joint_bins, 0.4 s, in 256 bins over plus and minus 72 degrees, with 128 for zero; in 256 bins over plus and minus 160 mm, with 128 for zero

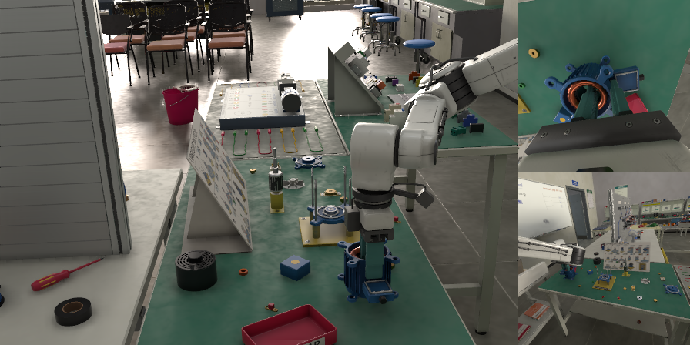R joints 39 62 -99 105 61 -89 66, 817 100 830, 0 1 -100, -5 100 1, 27. Torso joints 455. Base. Camera 1008 1015 1369, 0 -93 -36, -100 2 -5

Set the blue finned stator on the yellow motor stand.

141 138 128 137 137 126 94 2 127 128 128 128
